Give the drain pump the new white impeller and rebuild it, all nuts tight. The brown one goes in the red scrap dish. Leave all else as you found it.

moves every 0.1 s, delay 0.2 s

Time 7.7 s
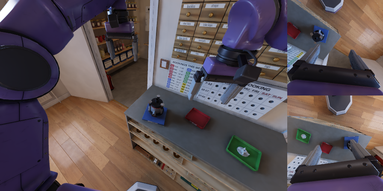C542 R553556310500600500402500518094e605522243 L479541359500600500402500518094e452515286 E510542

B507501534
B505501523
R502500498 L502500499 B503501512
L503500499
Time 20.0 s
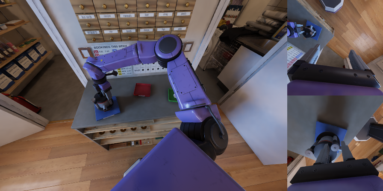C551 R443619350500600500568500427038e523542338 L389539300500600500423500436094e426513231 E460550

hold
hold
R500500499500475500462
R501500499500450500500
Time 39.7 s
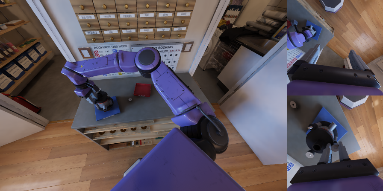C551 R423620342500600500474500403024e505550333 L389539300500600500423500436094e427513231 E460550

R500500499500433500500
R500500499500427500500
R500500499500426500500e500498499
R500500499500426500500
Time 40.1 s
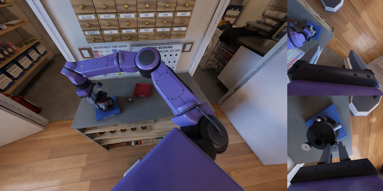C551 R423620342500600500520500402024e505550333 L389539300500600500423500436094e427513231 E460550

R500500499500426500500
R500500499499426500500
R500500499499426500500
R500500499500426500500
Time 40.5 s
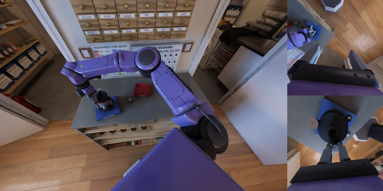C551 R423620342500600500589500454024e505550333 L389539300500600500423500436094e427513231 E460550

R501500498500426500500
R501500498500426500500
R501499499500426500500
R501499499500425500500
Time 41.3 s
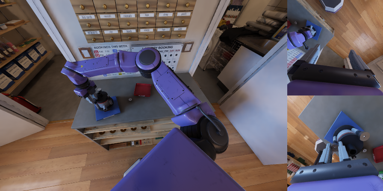C551 R423620342500600500526500597024e506550334 L389539300500600500423500436094e427513231 E460550

R501499499500426500500
R501499499500426500500
R501499499500426500500
R501499500500426500500
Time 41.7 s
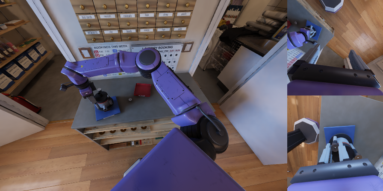C551 R423620342500600500441500581024e506551334 L389539300500600500423500436094e427513231 E460550

R501499500500426500500
R501499500500426500500
R501499500500426500500
R500499500500430500500
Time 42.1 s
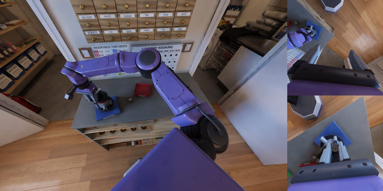C551 R423620342500600500400500505024e506551334 L389539300500600500423500436094e427513231 E460550

R500499500500451500500
R500499500500479500513
R500499500500517500500
R500500500500548500500e500498499
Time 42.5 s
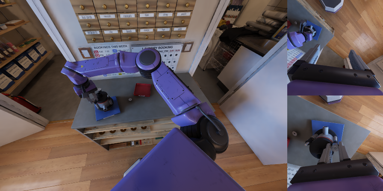C551 R423620342500600500428500431024e506551334 L389539300500600500423500436094e427513231 E460550

R500500500500567500500
R500500500500574500500
R501500500500574500500
R501500500500575500500
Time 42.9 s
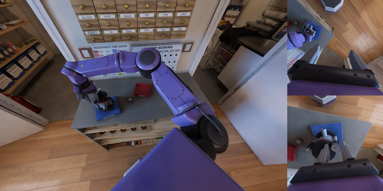C551 R423620342500600500407500464037e505551334 L389539300500600500423500436094e427513231 E460550

R501500500500574500500
R500500499500574500500
R500500499500574500500
R500500499500575500500
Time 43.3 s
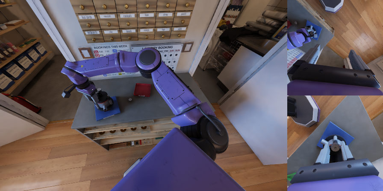C551 R423619342500600500413500550037e506551334 L389539300500600500423500436094e427513231 E460550

R500500500500575500500e499497498
R500500500500575500500
R500499500500574500500
R500499500500574500500
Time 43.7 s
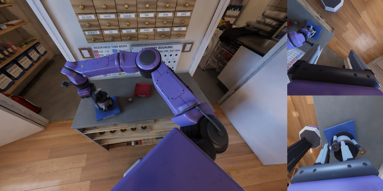C551 R423620342500600500485500599037e506551334 L389539300500600500423500436094e427513231 E460550

R500500500500574500500
R500500500500575500500
R500500500500575500500
R500500500500574500500
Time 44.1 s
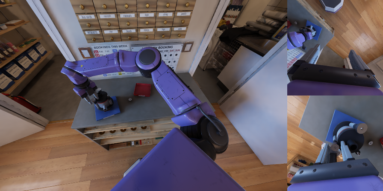C551 R423619342500600500568500573037e506550333 L389539300500600500423500436094e427513231 E460550

R500500500500574500500
R500500500500574499500
R500500499500575499500
R500500499500571500500
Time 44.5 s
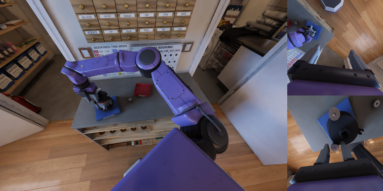C551 R423619342500600500600500493037e506550333 L389539300500600500423500436094e426513231 E460550

R500500500500550500500
hold
R501500500500507500500
hold
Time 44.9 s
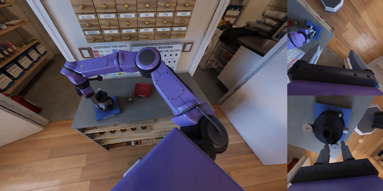C551 R423619342500600500562500421037e505550333 L389539300500600500423500436094e427513231 E460550

hold
R500499500
hold
hold
R499500500500475500463
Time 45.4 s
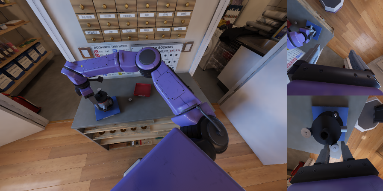C551 R423619342500600500557500418037e505550333 L389539300500600500423500436094e426513231 E460550

R499500500500450500500
R500500499499430500500
R500500499500426500500
R500500499500425500500e499498499
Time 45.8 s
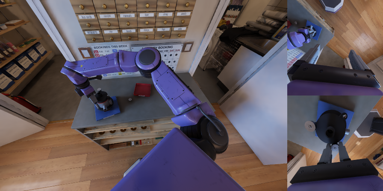C551 R423619342500600500581500442025e505550333 L389539300500600500423500436094e426513231 E460550

R500500499500425500500
R500500499500425500500
R500500499500426500500
R500500499500426500500
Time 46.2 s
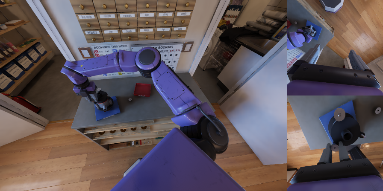C551 R423619342500600500596500528025e505550333 L389539300500600500423500436094e427513231 E460550

R500500499500426500500
R501500499500425500500
R501500499500425500500
R501500499500425500500
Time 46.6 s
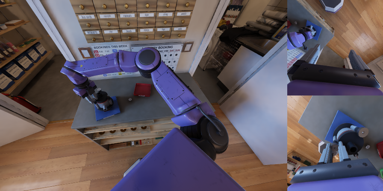C551 R423619342500600500539500592025e505550333 L389539300500600500423500436094e427513231 E460550

R501500499500426500500
R500500500500426500500
R500500500500426500500
R500500500500425500500
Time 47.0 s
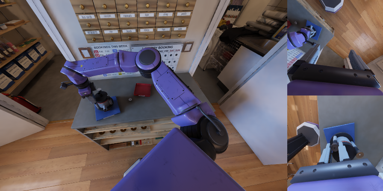C551 R423619342500600500452500588025e506550333 L389539300500600500423500436094e427513231 E460550

R500500500500425500500
R500500500500425500500
R500500500500426500500
R500500500500426500500
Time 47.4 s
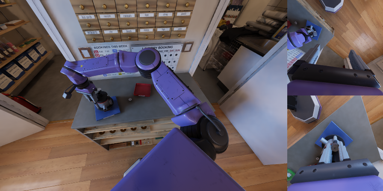C551 R423619342500600500401500517025e505550334 L389539300500600500423500436094e426513231 E460550

R500500500500430500500
R500500500500450500500
R500500500500478500513
R500500500500517500500
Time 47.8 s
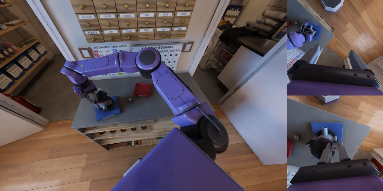C551 R423619342500600500423500436025e505551334 L389539300500600500423500436094e426513231 E460550

R500500500500548500500
R500500500500567500500e499498499
R500500500500574500500
R500499500500574500500
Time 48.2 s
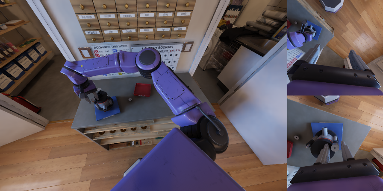C551 R423619342500600500411500454038e506551334 L389539300500600500423500436094e427513231 E460550

R500500500500575500500
R500500500500574500500
R500500500500575500500
R500500500500574500500
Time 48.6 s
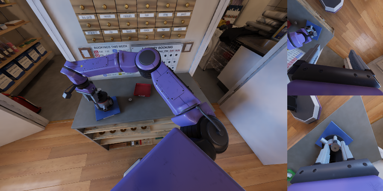C551 R423619342500600500408500540038e505550334 L389539300500600500423500436094e427513231 E460550

R500500500500575500500
R500500500500574500500e500498499
R500499499501575500500
R501499499501574500500
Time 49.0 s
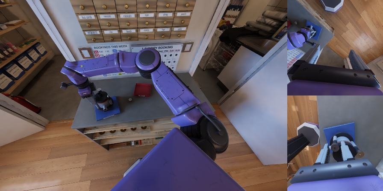C551 R423619342500600500474500597038e505551334 L389539300500600500423500436094e427513231 E460550

R501500499500574500500
R501500500500574500500
R500500500500575500500
R500500500500575500500
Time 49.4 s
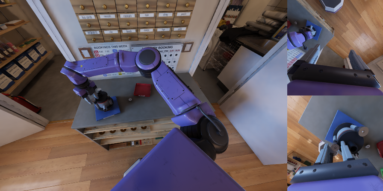C551 R423619342500600500559500581038e505550333 L389539300500600500423500436094e427513231 E460550

R500500500500575500500
R500500500500574500500
R500500500500574500500e498497498
R500500500500574500500
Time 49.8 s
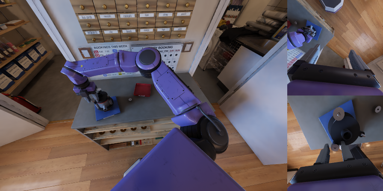C551 R423619342500600500600500504038e506550334 L389539300500600500423500436094e427513231 E460550

R500500500500571500500
R500500500500550500500
R500500500500522500462
R500500500500482500500
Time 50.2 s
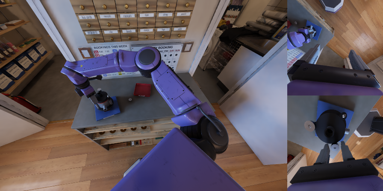C551 R423619342500600500567500426038e505549333 L389539300500600500423500436094e427513231 E460550

R501500500500452499500
R501499500500432499500
R501499500500426500500
R500499500500425500500
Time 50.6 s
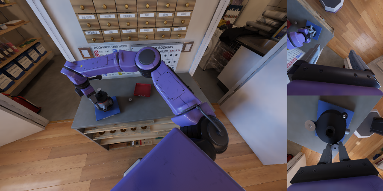C551 R423619342500600500582500442024e505549333 L389539300500600500423500436094e427513231 E460550

R500499500500426500500
R500499500500426500500
R500499500500426500500
R500499500500425500500
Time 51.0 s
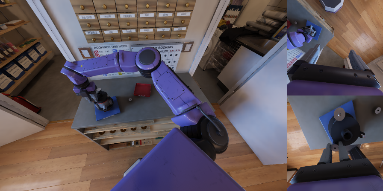C551 R423619342500600500596500527024e505550333 L389539300500600500423500436094e426513231 E460550

R500499500500425500500
R500499500500425500500
R500499500500426500500
R500499500500426500500
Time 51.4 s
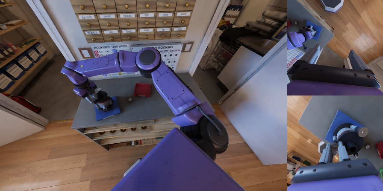C551 R423619342500600500538500592024e505550334 L389539300500600500423500436094e427513231 E460550

R500499500500426500500
R500499499500425500500
R500499499500425500500
R500499499500425500500
